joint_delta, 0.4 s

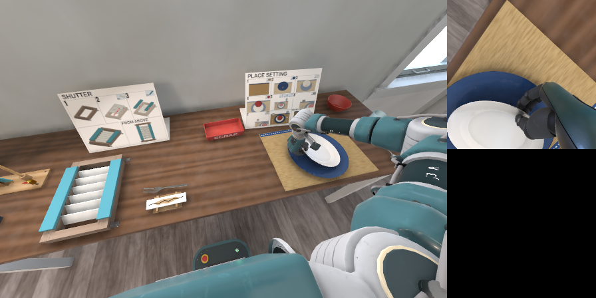R joints 85 67 -118 87 -111 66 120, 454 -503 67, 0 -83 -56, 0 56 -83, 0, tips 16 48 121, 24 62 125, 7 61 124, -10 43 56, -22 42 51. Torso joints 759. Base. Camera 125 -21 670, 56 -12 -82, -21 -98 0

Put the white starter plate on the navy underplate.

R477517530456615449392503t500497501i500502500m500502500r499500500l501499501 B500500500
